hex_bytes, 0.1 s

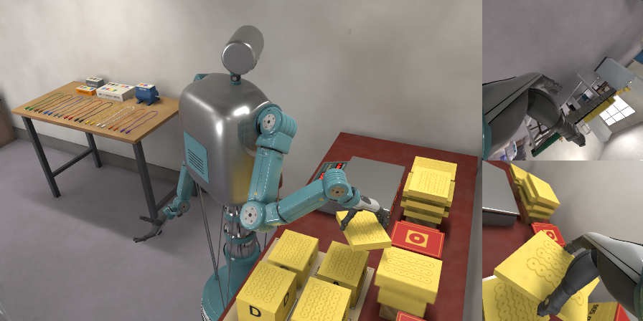R 332 888 955, 3 100 0, 99 -3 11, 96, tips 15 -23 117, 21 106 124, 4 107 124. L -535 1194 1334, -78 -39 -50, 32 -92 23, 96, tips 15 12 123, 21 -106 124, 4 -106 125. Base. Camera 1933, -4 54 84, 100 7 0

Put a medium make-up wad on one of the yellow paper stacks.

72271B80B80A7E88BA000800800800800800800800800800800800800800800800000800800800800800800800800800800800800
